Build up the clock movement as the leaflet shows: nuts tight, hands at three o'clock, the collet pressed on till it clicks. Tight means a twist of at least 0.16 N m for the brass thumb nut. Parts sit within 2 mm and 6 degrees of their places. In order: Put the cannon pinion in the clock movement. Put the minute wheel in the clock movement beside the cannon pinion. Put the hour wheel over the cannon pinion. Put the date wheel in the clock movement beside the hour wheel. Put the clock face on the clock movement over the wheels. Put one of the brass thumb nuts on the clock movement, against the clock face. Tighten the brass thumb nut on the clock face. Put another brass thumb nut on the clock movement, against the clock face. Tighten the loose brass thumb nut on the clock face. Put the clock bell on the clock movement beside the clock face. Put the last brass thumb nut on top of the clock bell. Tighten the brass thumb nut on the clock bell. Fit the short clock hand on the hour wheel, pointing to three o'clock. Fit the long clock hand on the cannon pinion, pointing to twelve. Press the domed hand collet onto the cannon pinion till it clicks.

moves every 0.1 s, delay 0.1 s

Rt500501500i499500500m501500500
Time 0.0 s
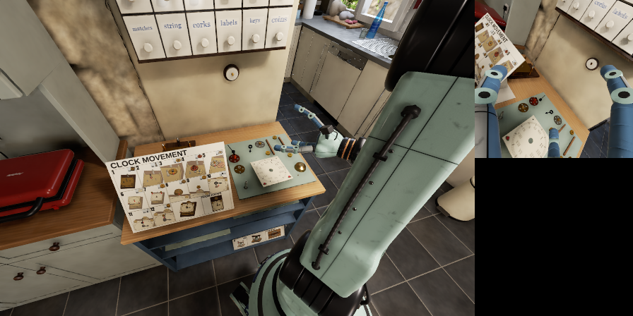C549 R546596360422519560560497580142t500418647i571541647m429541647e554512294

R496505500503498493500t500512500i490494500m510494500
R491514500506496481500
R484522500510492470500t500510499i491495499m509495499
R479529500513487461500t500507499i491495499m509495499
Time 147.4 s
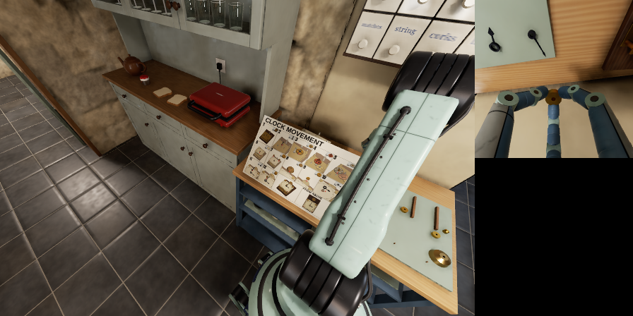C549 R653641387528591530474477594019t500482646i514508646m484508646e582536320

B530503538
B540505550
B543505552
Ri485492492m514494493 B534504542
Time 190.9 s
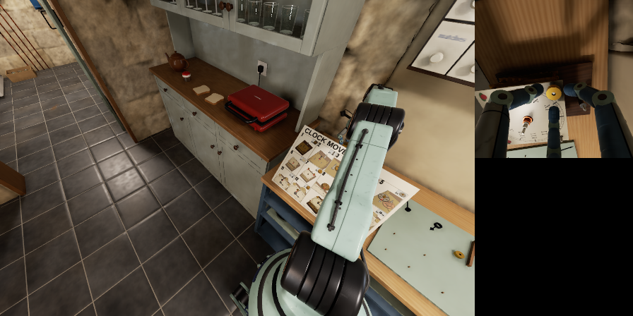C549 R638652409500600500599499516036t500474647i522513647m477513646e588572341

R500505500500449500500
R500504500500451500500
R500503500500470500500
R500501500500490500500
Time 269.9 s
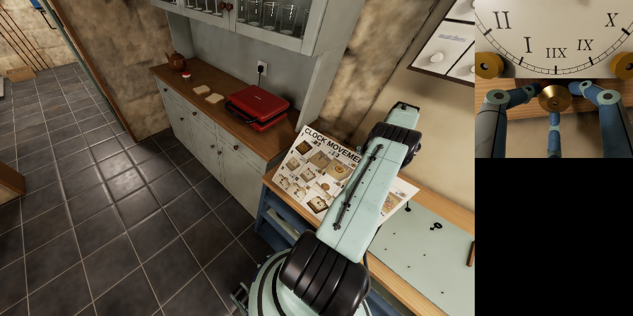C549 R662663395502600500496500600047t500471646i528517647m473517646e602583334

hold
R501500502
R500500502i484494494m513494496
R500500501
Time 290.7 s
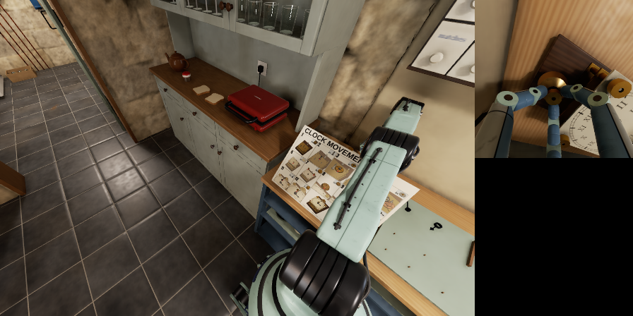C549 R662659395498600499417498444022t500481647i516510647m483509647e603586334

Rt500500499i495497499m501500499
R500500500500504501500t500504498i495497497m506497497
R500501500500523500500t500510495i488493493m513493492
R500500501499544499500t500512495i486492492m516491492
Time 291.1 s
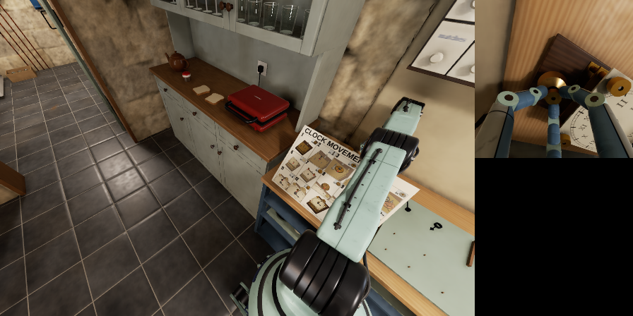C549 R662659395498600499409498458019t500482646i515508647m484510647e603586334

R499499500499554499500t500511495i485493492m516490491
R500500500499556500500t500512494i483493490m516488490
R500500500498554500500t500514493i480492489m517487489
R500499500498556500500m518486488
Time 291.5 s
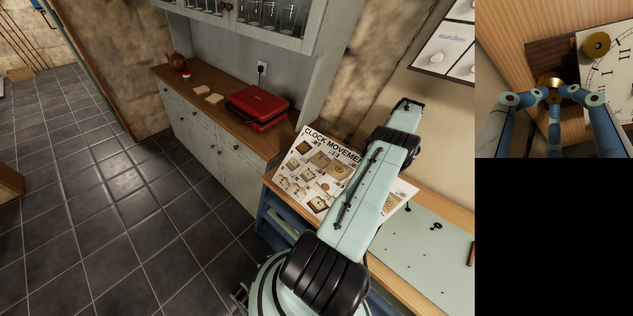C549 R662659395498600499408498538018t500483646i515507646m485510646e603586334

R500499500498555499500
R500499500498555499500i479493488
R500499500498555499500
R501499500499556499500
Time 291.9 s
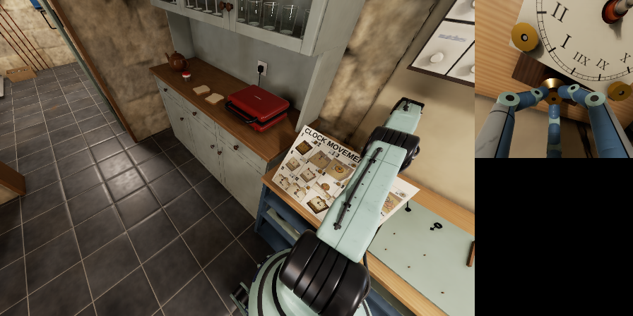C549 R662659395498600499468500595018t500483646i515507646m485509646e603586334

R501500500499555500500
R501499500499554500500
R501499500498555499500
R501500500498556499500i479494489m517486489
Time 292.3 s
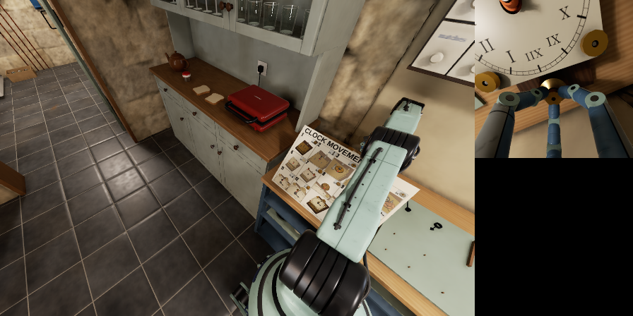C549 R662659395498600499549502587018t500483646i515507646m485509646e603586334

R501500499498556500500
R501499499499555500500
R500500499498555499500
R500500499498555499500
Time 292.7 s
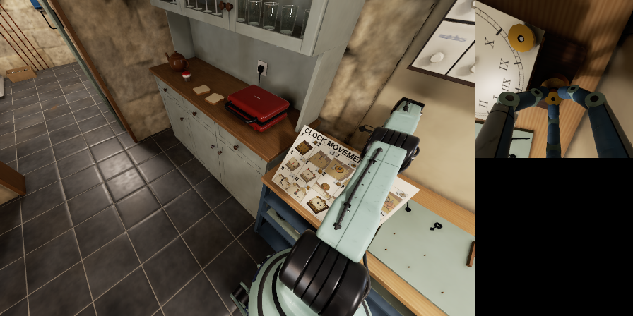C549 R662659396498600499598502521018t500483646i514508646m485508646e603586334

R500500499498556500500
R500500498499551500500
R500500498499532500500
R499500499499511500500
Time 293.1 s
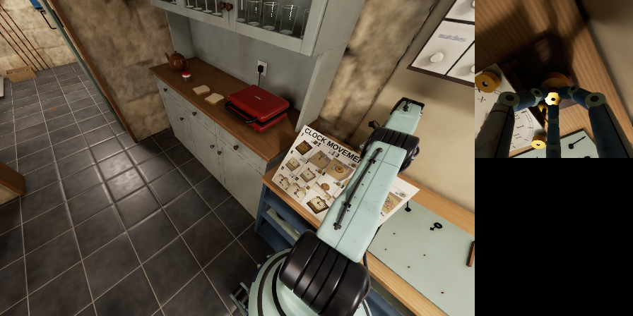C549 R662659395498600499588502453018t500483646i514508646m484508647e603587334

hold
R499499499500500500500
hold
hold
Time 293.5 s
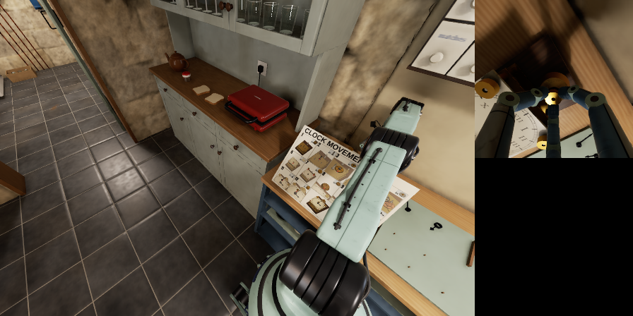C549 R662659396498600499587501451018t500483646i514508646m484508647e603586334

Rt500511495i485495493m514489492
Rt500504499i495499498m505496498
Rt500499500i501501500m499500500
Rt500497500i503502500m497501500
R500500499t500495499i504502499m496502499
hold
Rt500498500i503502500m497502500
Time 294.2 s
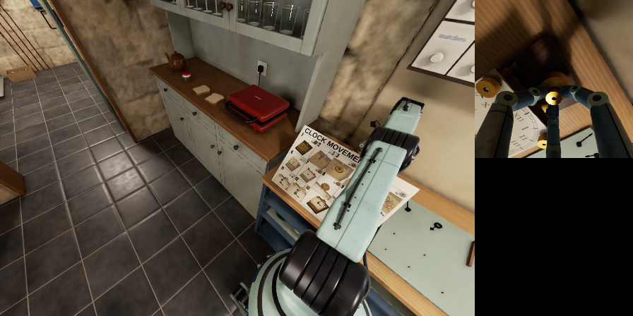C549 R662659395498600499588501452026t500478646i518510646m481510647e603586334

hold
R500500500500499500500t500499501
R500500500500493500500m500501500
R500499500501484500500
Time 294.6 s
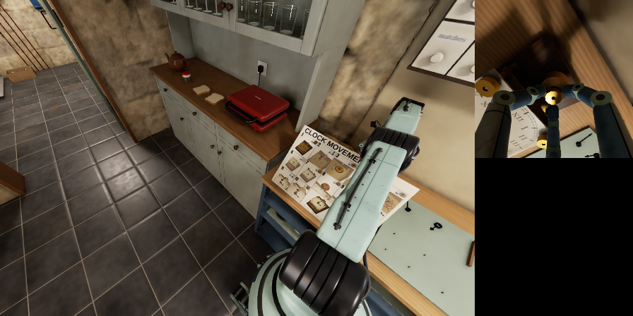C549 R662659395498600499589501454030t500477647i520511646m479511647e603586334

R499497500501469501500
R500495500501454501500
R500496500502447501500
R500496500502446501500
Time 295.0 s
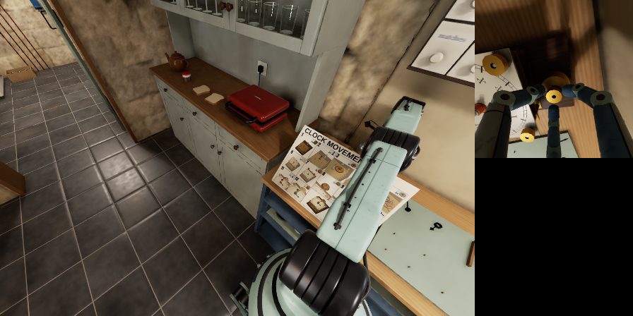C549 R662658395498600499600502507031t500476647i520511646m479512647e603586334

R500495500501447500500
R500496500501447500500
R500498500502446501500
R500500500502446501500
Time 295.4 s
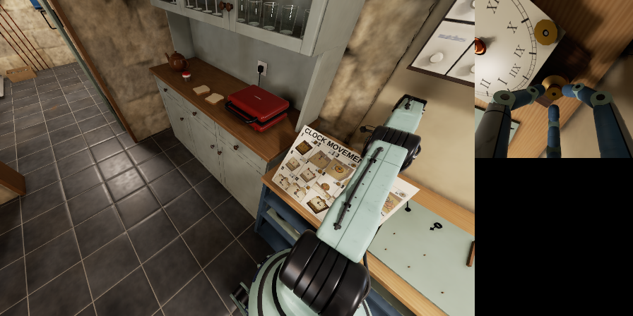C549 R662656395498600499563502578031t500476647i520511646m479512647e603585334

R500500500502446500500
R500499500501446500500
R500499500501446501500
R500501500501447501500
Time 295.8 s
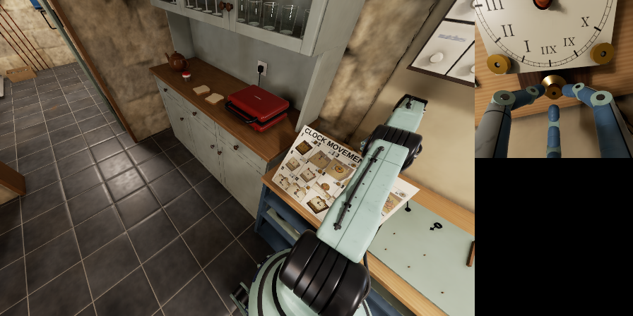C549 R662656395498600499486501599031t500476647i520511646m479512647e603586334

R500501500502446500500
R499501500502447500500
R499502500502446501500
R500504500501446501500
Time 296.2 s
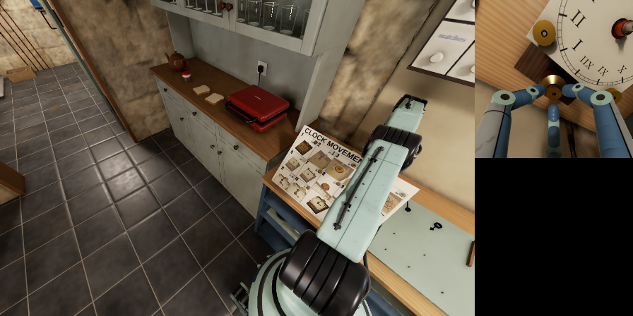C549 R662656395498600500418499557031t500476647i520511646m479512647e603585334

R501505500501446500500
R500504500502447500500
R500504500502446501500
R500504500501450501500
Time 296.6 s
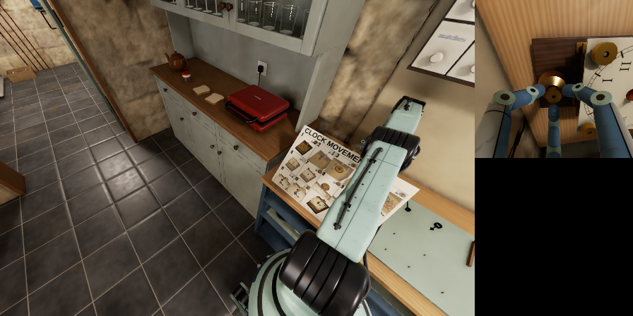C549 R662658395498600499402498479031t500476647i520511646m479512647e603586334

R500504500501470500500
R500501500501489500500
hold
hold
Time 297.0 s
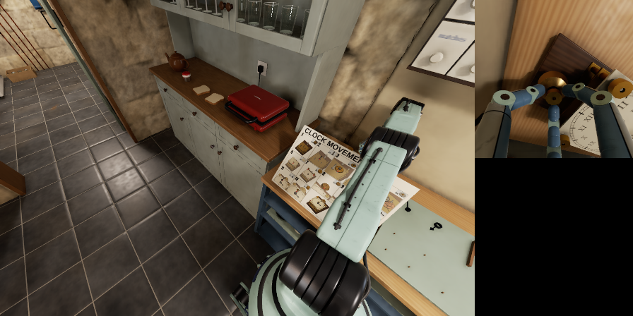C549 R662659395498600499417498444031t500476647i520511646m479512647e603586334

R500501500500501499500t500506500i496498501m504498500
hold
Rt500506500i496498500m504497500
Ri495497500m505497500
